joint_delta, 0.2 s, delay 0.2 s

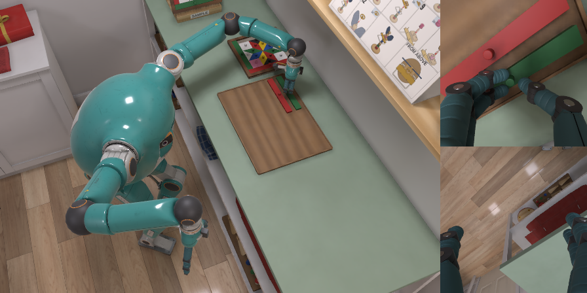R joints 37 124 8 92 -56 104 106, 407 -452 247, 0 0 -100, 0 100 0, 126, tips 0 -75 146, 12 74 147, -12 74 147. L joints 96 85 -64 82 -84 91 110, 555 422 35, -1 0 -100, 2 100 0, 11, tips 0 14 145, 12 -14 147, -12 -14 147. Torso joints 374. Base. Camera 620 -884 1443, -16 54 -82, 96 26 -1

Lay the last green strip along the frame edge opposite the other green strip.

R499501501500500500500500 L496500499501499494500489t500497500i500510500m500509500 B500500500
